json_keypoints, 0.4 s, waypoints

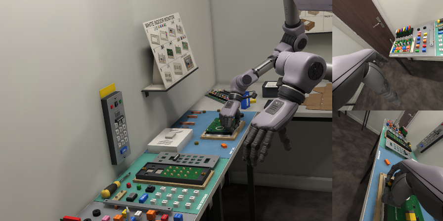R 270 -320 30, -1 1 -100, 89 45 0, 6, tips 17 31 108, 22 62 109, 5 43 75, -11 40 66, -27 38 59. L 591 424 282, 0 0 -100, -100 0 0, 96, tips 15 12 123, 26 -105 124, 5 -106 125, -16 -106 122, -40 -102 103. Base. Camera 1113 1197 706, -31 -90 -30, -93 36 -11
{"right": {"points": [270.9, -321.2, 149.7, 258.4, -325.9, 29.7, 282.0, -313.9, 29.7], "thumb": [16.7, 31.3, 108.2], "index": [22.3, 62.2, 109.2], "middle": [5.0, 43.5, 74.5], "ring": [-11.3, 40.5, 66.0], "little": [-27.1, 38.0, 59.0]}, "left": {"points": [591.3, 424.5, 401.9, 533.1, 424.5, 282.0, 649.1, 424.5, 281.8], "thumb": [15.0, 12.0, 123.1], "index": [25.9, -105.4, 124.4], "middle": [5.0, -106.2, 125.3], "ring": [-16.1, -106.4, 121.7], "little": [-39.7, -102.0, 103.2]}, "base": [0.0, 0.0, 0.000]}

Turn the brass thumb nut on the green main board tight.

{"right": {"points": [297.1, -329.5, 150.7, 285.2, -335.7, 30.7, 309.8, -323.2, 30.8], "thumb": [16.7, 31.1, 108.0], "index": [22.1, 63.2, 109.8], "middle": [5.0, 43.5, 73.7], "ring": [-11.6, 40.5, 64.7], "little": [-27.5, 38.1, 58.5]}, "left": {"points": [592.5, 424.6, 402.8, 534.5, 424.6, 282.8, 650.5, 424.7, 282.9]}, "base": [0.1, 0.0, 0.000]}
